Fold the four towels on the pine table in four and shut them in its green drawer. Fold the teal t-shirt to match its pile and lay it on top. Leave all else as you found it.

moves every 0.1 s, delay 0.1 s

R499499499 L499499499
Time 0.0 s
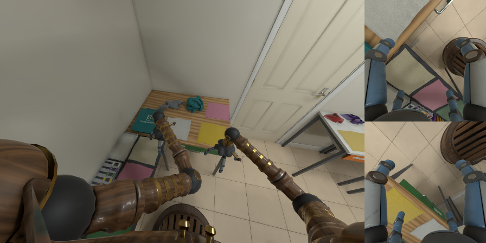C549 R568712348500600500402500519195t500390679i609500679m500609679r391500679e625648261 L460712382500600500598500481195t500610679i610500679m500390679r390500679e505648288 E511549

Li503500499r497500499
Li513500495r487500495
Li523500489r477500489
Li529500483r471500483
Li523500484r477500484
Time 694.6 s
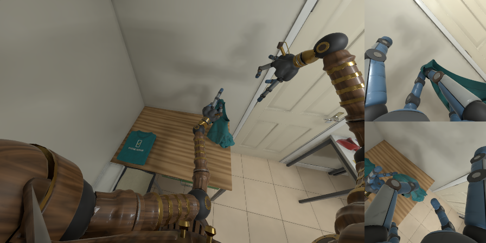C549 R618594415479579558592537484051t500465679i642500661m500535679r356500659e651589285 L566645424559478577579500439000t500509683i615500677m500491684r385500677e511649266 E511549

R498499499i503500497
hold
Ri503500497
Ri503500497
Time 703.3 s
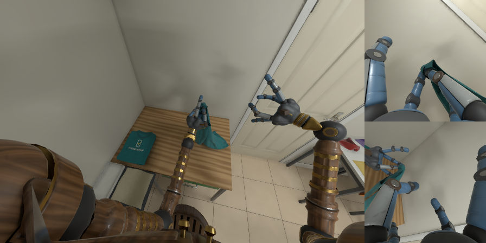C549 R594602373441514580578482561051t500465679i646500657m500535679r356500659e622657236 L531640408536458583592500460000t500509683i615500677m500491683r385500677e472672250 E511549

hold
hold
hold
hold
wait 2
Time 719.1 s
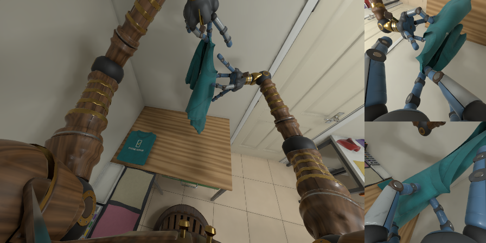C549 R544598413400509503503500600040t500470679i645500659m500530679r357500660e619614308 L527541415541579546442562447000t500509683i615500677m500491684r385500677e425556362 E511549

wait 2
R499499498
Rt500502500m500497500r497500497
Rt500505500m500495500
Rm500495500
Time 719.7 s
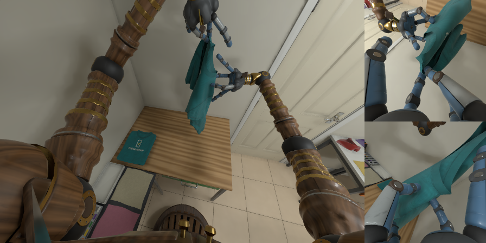C549 R543598413400509503503500600038t500471679i645500659m500529679r357500661e619614308 L527541415541579546442562447000t500509683i615500677m500491684r385500677e425556362 E511549

Rt500505500m500494500
Rt500505500m500494500
Rt500505500m500494500
Rt500505500m500494500
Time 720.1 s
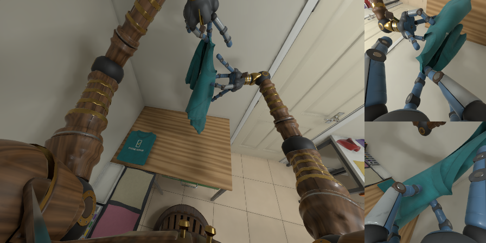C549 R543598413400509503503500600024t500478679i645500659m500522679r358500661e619614308 L527541415541579547442562447000t500509683i615500677m500491684r385500677e425556362 E511549

Rt500505500m500494499
Rt500505500m500494499
Rt500505500m500494500
Rt500505500m500495500
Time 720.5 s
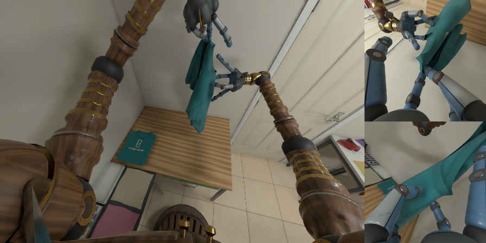C549 R543598413400509503503500600012t500484679i645500659m500515679r358500661e619614308 L527541415541579546442562447000t500509683i615500677m500491684r385500677e425556362 E511549

Rt500505500m500495500
Rt500505500m500494500
Rt500505500m500494500
Rt500506500m500493502
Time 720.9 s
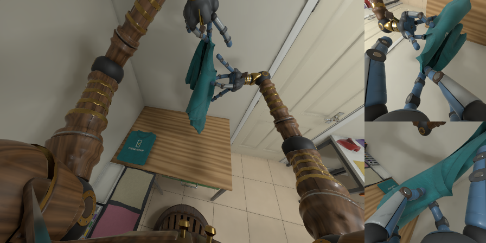C549 R543598413400509503503500600001t500489680i645500659m500510680r358500661e619614308 L527541415541579547442562447000t500509683i615500677m500491684r385500677e425556362 E511549

Rt500507499m500492500
Rt500509499m500491498
Rt500510495i500500499m500483492r497500497
Rt500516490i496500503m500473486r501500501
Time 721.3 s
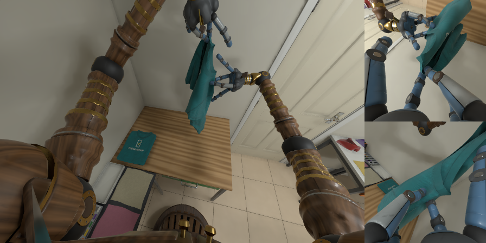C549 R543598413400509503503500600000t500492682i645500659m500511684r358500661e619614308 L527541415541579546442562447000t500509683i615500677m500491684r385500677e425556362 E511549

Rt500520486i493500506m500465480r505500504
Ri493500506r507500506
Ri494500504r508500506
Ri495500504r507500505
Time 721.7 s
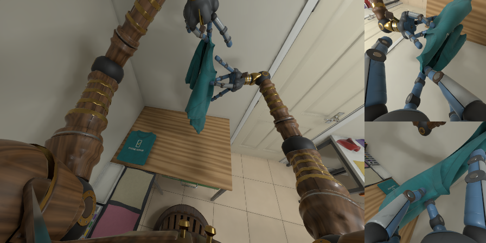C549 R543598413400509503503500600000t500490682i635500667m500508683r363500666e619614308 L527541415541579547442562447000t500509683i615500677m500491684r385500677e425556362 E511549

Ri495500503r505500503
Ri494500504
Rr499500499
Ri495500503
